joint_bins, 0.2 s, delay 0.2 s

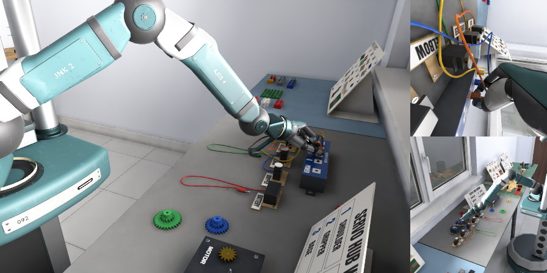R joints -52 51 88 -28 -58, 537 582 58, 79 18 -59, -9 98 18, 0, tips 9 40 123, 15 62 126, 7 45 63. Torso joints 491. Base. Camera 636 -205 452, -46 77 -44, 86 52 1

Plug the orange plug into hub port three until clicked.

128 127 127 130 127 0 128 128 128 128 128 128 128 128 128 128 128 128 128
